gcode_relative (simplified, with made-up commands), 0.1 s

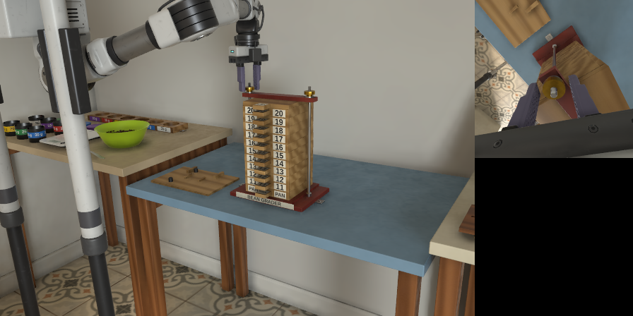R 677 -260 326, -1 0 -100, 90 -43 -1, 41. Base. Camera -507 -945 535, 81 50 -30, 52 -85 -4

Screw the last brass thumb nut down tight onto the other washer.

G91 G1 X-0.1 Y-0.3 Z-0.1 A0.0 B0.0 C0.0 S42.1
